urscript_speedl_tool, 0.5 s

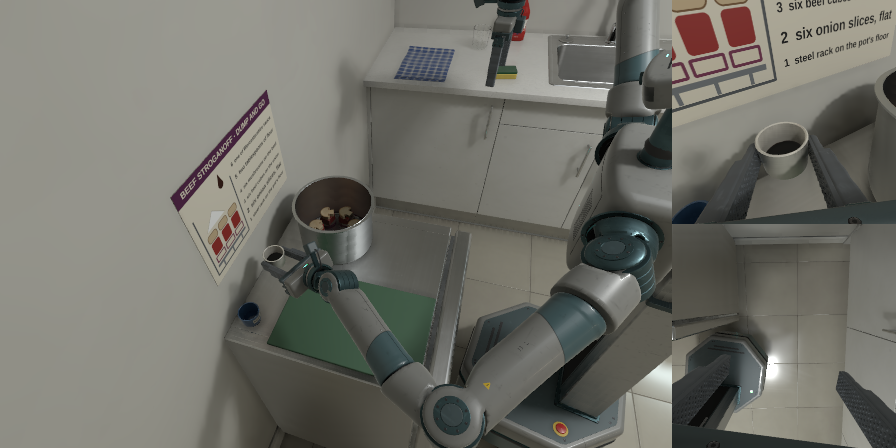R 436 595 1155, 0 100 0, 48 0 88, 128. L -234 820 658, -69 36 63, 68 0 74, 56. Base. Camera 939, -6 73 68, 100 9 0

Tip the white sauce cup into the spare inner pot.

speedl(in_tool([0.000, 0.000, 0.000, 0.00, 0.00, 0.00]), a=5) # right
rq_move(0) # right
speedl(in_tool([0.105, 0.184, -0.041, -0.12, -0.01, 0.05]), a=5) # left
rq_move(152) # left
set_base([0.000, 0.000, 0.000])
